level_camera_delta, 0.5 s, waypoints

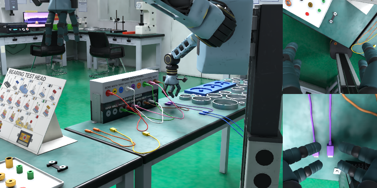R 170 494 1927, 1 100 -1, -51 -1 -86, 25, tips 19 -21 109, 19 21 109, -19 21 109, -19 -21 109. L -237 95 1095, 0 100 0, 20 0 98, 112, tips 19 66 131, 19 -66 131, -19 -66 131, -19 66 131. Base. Camera 538, 0 24 97, 100 0 0

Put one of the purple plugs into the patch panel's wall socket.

R500551491501500499501t500500500i500501500m500501500r500500500 L500500499 B500500500
